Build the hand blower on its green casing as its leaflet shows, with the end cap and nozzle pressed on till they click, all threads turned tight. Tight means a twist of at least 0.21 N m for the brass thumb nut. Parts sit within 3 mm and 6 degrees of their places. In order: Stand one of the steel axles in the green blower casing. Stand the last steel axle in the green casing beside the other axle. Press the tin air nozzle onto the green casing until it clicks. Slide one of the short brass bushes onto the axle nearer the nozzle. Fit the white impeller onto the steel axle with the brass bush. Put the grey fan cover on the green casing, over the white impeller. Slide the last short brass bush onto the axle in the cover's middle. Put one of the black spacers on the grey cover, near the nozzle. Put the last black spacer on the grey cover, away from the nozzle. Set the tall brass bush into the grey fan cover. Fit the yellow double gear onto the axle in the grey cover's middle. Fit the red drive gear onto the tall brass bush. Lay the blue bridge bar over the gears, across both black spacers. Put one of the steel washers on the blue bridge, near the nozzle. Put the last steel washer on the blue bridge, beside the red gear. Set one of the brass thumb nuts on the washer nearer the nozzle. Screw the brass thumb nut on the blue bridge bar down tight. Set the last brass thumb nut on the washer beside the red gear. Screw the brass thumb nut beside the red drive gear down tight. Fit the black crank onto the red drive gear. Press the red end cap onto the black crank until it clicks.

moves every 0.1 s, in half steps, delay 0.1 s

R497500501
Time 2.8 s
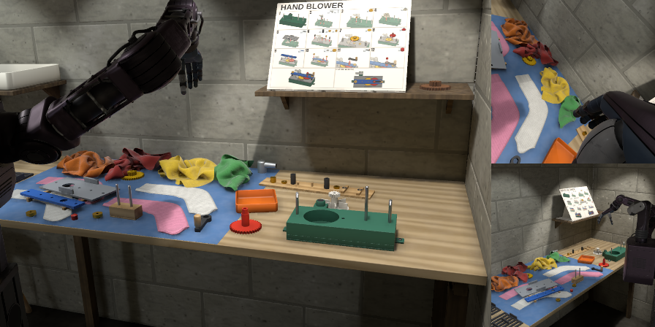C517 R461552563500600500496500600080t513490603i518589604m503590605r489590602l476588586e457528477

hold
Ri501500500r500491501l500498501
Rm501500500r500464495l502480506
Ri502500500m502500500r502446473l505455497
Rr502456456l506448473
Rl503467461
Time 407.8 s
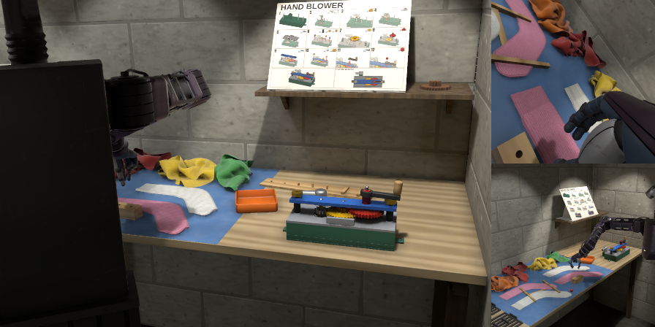C517 R406624601508600501499499600030t513518604i520561606m505560605r492534555l482533550e464553562

R477506494499504502500
R452516491501508504500
R430526494501508504500e427508514
R415534495501508504500e406512513
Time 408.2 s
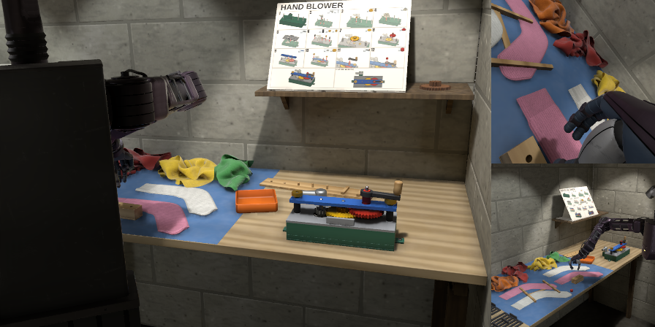C517 R401626600507600501502499600030t513518604i520561606m505560605r492534555l482533550e459555563

R409538493501510504500e409528504
R410542485500512506500e408538497
R415540476500514506500e405524491
R421538472501516504500e410524485
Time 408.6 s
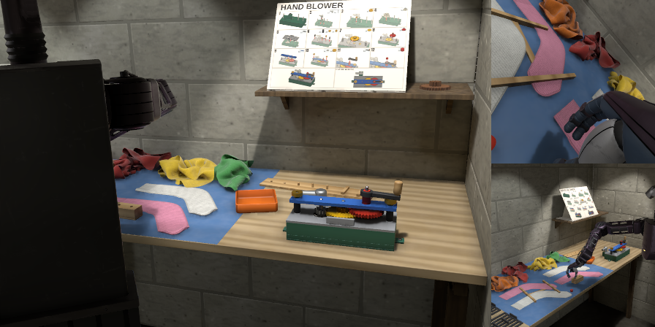C517 R382634599503600500510500600030t513518604i520561606m505560605r492534555l482533550e439560565

R437526475503516503500e430526481
R454518481501512503500
R478508490501506503500
R493502495
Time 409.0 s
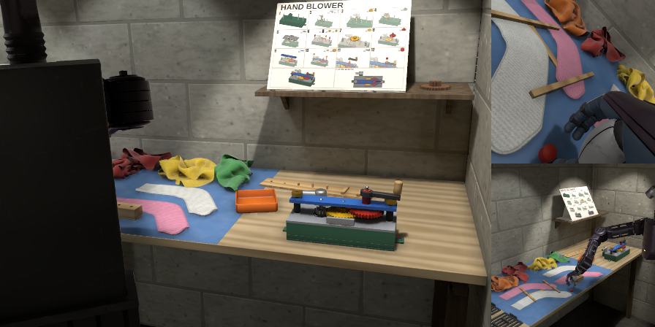C517 R368641594500600500521500598030t513518604i520561606m505560605r492534555l482533550e423565561

R499498497500500500500
hold
hold
R500518500
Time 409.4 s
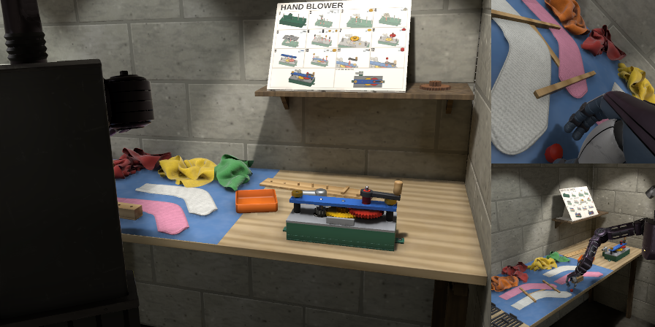C517 R367641594500600500522500598030t513518604i520561606m505560605r492534555l482533550e422566561

R502536501502500501500
R501534498
R501522498
hold
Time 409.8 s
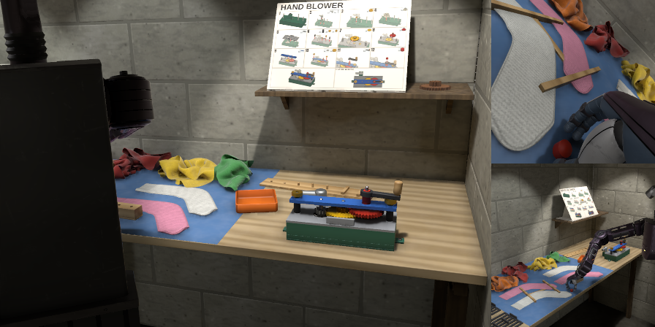C517 R368647594500600500522500598030t513518604i520561606m505560605r492534555l482533550e421570559

R499502497
Rt500506500i500494500m500495500
hold
Ri500493500m500495500
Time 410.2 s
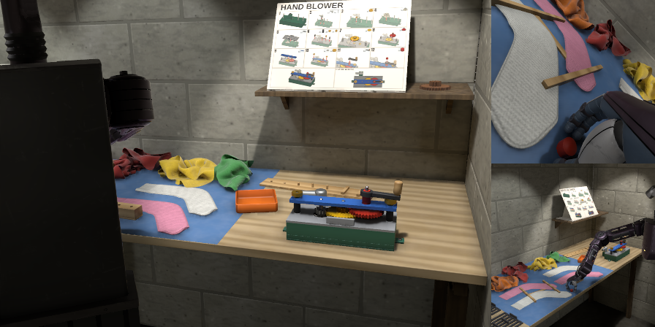C517 R368648594500600500522500598028t513519605i520560606m505560605r492534555l482533550e421571559

Rt500504500i500493500m500495500
Rt500504500i500493500m500495500
Rt500504500i500493499m500495500
Rt500499500m500499500
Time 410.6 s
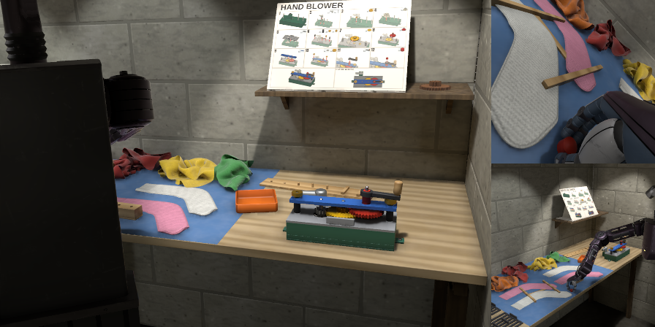C517 R368648594500600500522500598015t513525605i520551606m505553605r492534555l482533550e421571559

Rt501507498m500497499l500500499
Rt501515495i499494498m500495497r500500497l501500498
Rt502518494i498494497m500494497
Rt501513496i499494498m500495498l501500498
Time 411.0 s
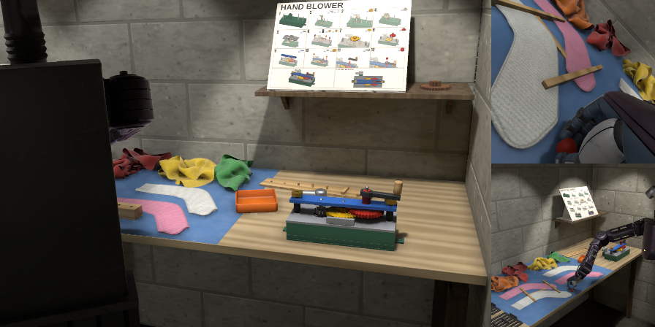C517 R368648594500600500522500598012t513526604i520549606m505551605r492534555l482533549e421571559

Rt502513496i498493497m500493497r500500498l501500498
Rr500500498
Rm499493497r500500498l500500498
Rr500500498l500500498
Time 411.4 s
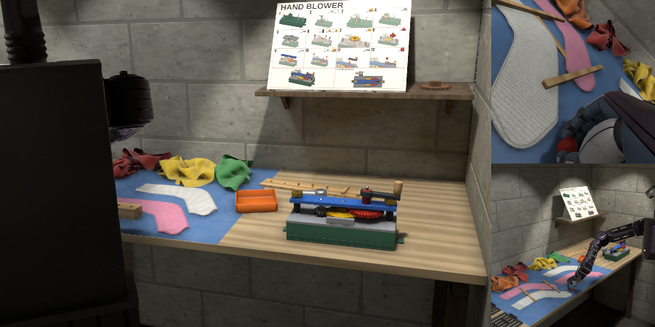C517 R368648594500600500522500598011t513527604i520549605m506552605r492534552l483533547e421571559

Rt501514496r500500498
Rm500493497r500500498l500500498
Rt501515495i499492497r500501498
Rl500501499
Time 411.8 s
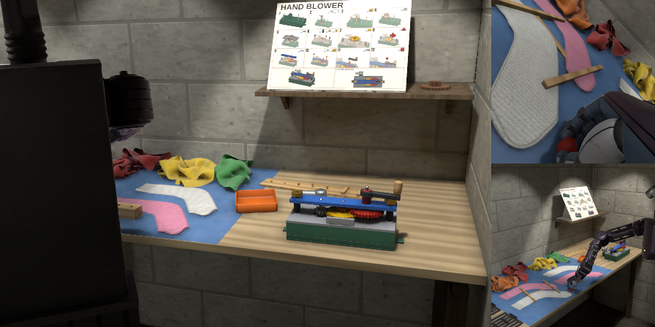C517 R368648594500600500522500598011t513527604i520549605m505551605r492534549l482533545e421571559

R501496498t502516495m500492497l500501499
R503486499r499501499
R509472499l500501499
R532466499e536468519
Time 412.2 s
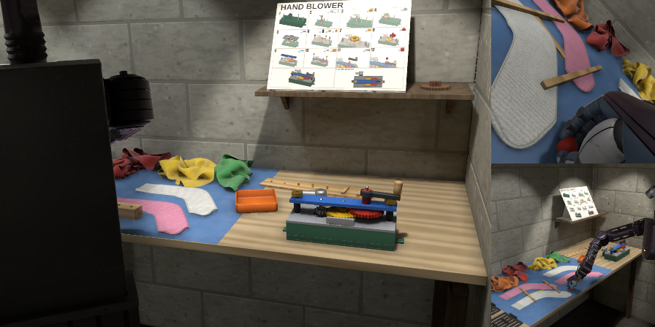C517 R368647594500600500522500598010t512527604i520549605m505551605r492535548l482534543e421570559

R558466498500498500500t502516494i498491497r500501499e555458524
R582464497t502517494m499491496l500501500e572446524
R597464497e589442519
R605466493e596454511
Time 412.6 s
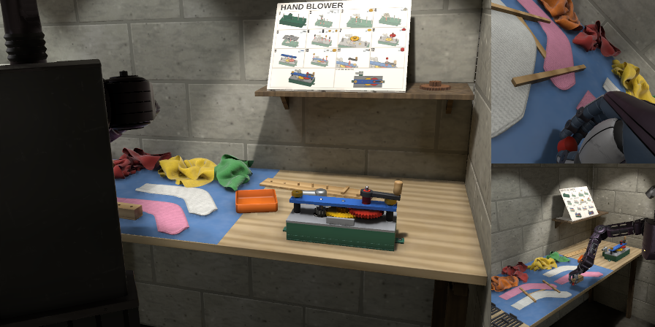C517 R379640594500600501521499598010t512527604i521549605m505551605r492536547l482535543e433561564

R606468489e599464502
R605468487e600464493
R601470485499502497500
R602472483499504497500
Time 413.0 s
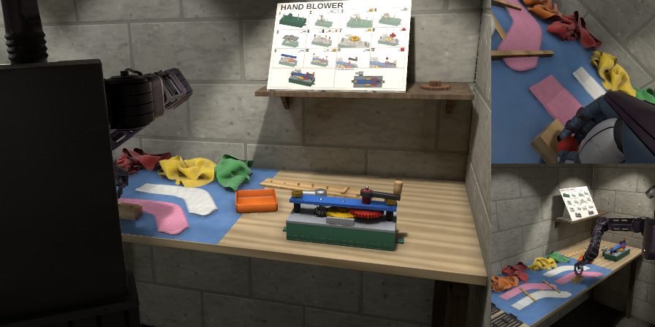C517 R402633593499600501521499598010t512527604i521548605m504551605r492536547l482535543e454552564

R602472482500506500500
R604474478500506500500
R604474476499506497500
R602476475499506497500
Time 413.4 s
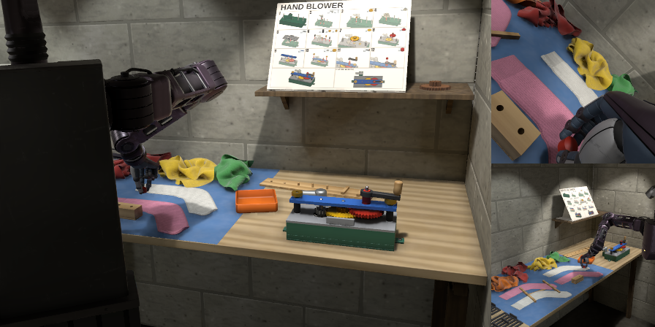C517 R425627589499600501524499597010t512527604i521548605m504551605r492536547l482535543e477548557

R599478474500508500500
R599478472500508500500
R602480471500508500500e592514403
R600482470500510500500e581520393
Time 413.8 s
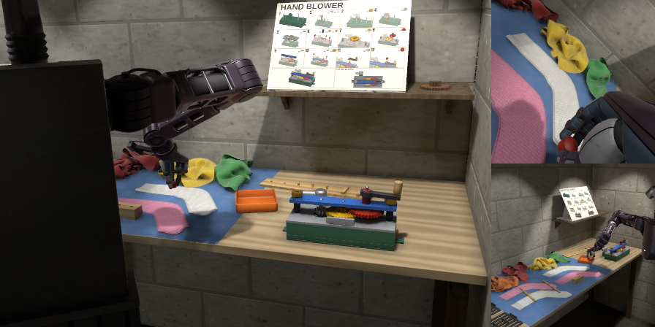C517 R447622583500600501529500596010t512527604i521548605m504551605r492536547l482535543e498547542

R601482468500512500500e570520389
R601482466499512497500e558518385
R599484466499512497500e548518385
R599486466501512498500e534514389
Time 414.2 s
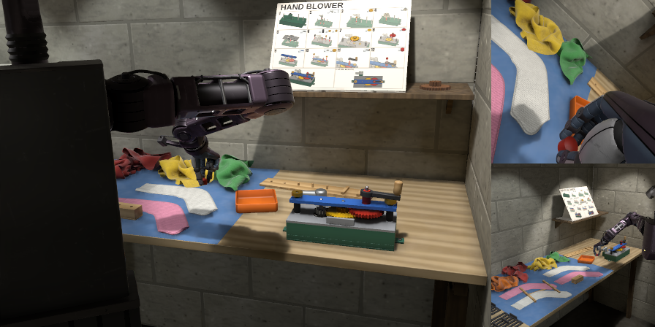C517 R470618577500600500537500593010t512527604i521548605m504551605r492536547l482535543e514551518

R599488466500514500500
R602488464500514500500
R602490464501514498500
R598492465501514498500e500506417
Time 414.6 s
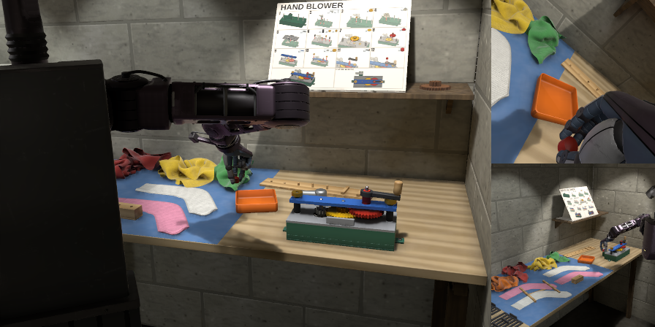C517 R492615569499600500546500589010t512527604i521548605m504551605r492536547l482535543e519553494

R599492466500514500500e496502428
R601494468500514500500e494498439
R601494468500514500500e494492453
R600494470501512498500e494490464
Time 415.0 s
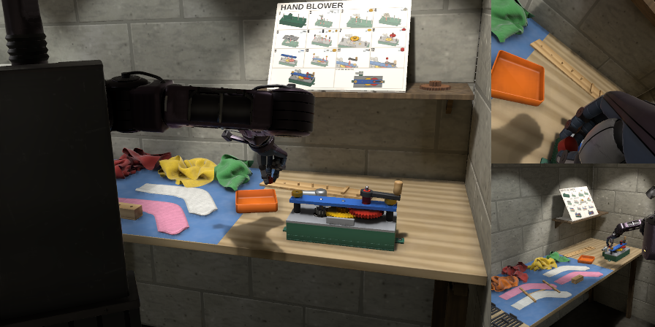C517 R515614561500600500555500584010t512527604i521548605m504551605r492536547l482535543e519553477

R600496470499510497500t503517494i497490496e495492473
R601496475500510500500e497492484
R602496475500510500500e499492496
R602494475501510498500e501494503
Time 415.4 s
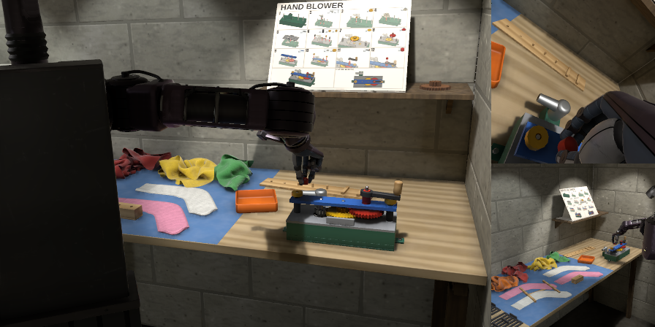C517 R537613555499600500561500579010t513527604i520549605m504551605r492536547l482535543e518551471

R602492475501508498500e502496507
R599492478501506498500e504498518
R594492481499506497500e504502525
R576494483e504508525
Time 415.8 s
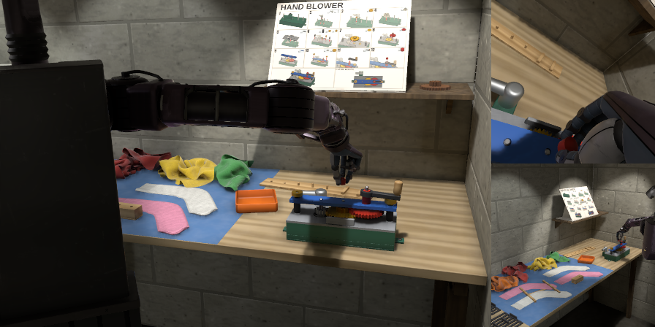C517 R560612549499600501566500575010t513527604i519549605m504551605r492536547l482535543e518550472

R553494489501502498500
R527496495
Rt501517494m501492496
hold
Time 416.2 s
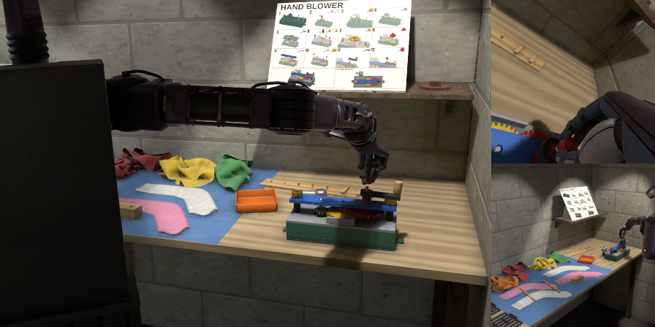C517 R573611546500600501567499574010t513527604i519549605m504551605r492536547l482535543e519551476

hold
hold
hold
hold
R494500504
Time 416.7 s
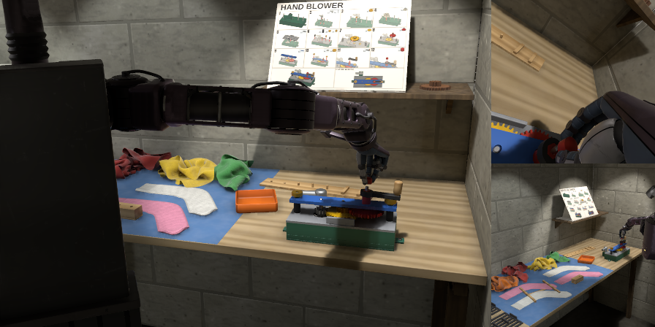C517 R573611546500600501568499574010t513527604i519549605m506551605r492536547l482535543e519551476

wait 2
R497498501
hold
R496500501498500499500
R493504502495500496500
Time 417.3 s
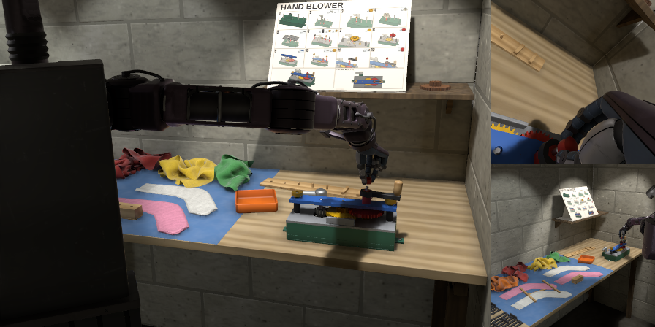C517 R573611547500600501568499574010t513527604i519549605m506551605r492536547l482535543e519551476

R492508504t501517494i499491497
R497508503497502497500
R501508503
R499510502500500500500
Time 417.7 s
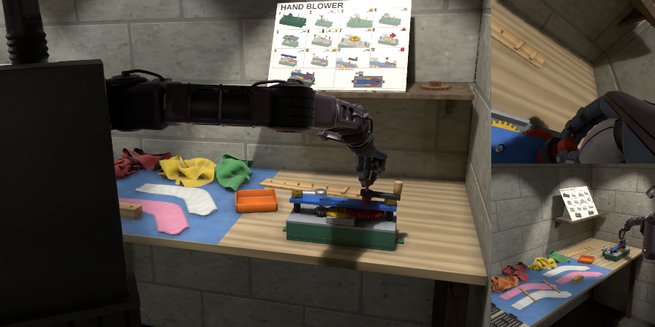C517 R573613547503600498568500573010t512527604i520549606m506551605r492536547l482535543e519551477

R497510501
Rt502515495
R497500501t501512496i498493497m499494497
hold
